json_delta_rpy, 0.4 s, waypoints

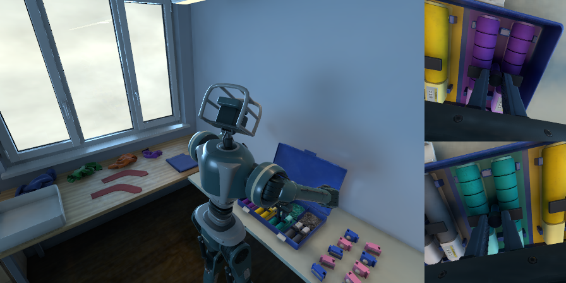R 385 -100 55, 1 0 -100, -3 100 0, 19. L 385 133 55, 0 1 -100, 1 100 1, 19. Base. Camera -546 -633 1064, 55 71 -44, 79 -61 -1

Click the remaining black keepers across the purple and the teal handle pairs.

{"right": {"position": {"x": 0.0, "y": 0.1, "z": -19.9}, "rotation": {"roll": -0.1, "pitch": 0.2, "yaw": 0.0}, "grip": 0.00}, "left": {"position": {"x": -0.8, "y": -0.4, "z": -20.0}, "rotation": {"roll": 0.2, "pitch": 0.2, "yaw": 0.0}, "grip": 0.00}, "base": {"forward": 0.0, "left": 0.1, "turn_left": 0.0}}
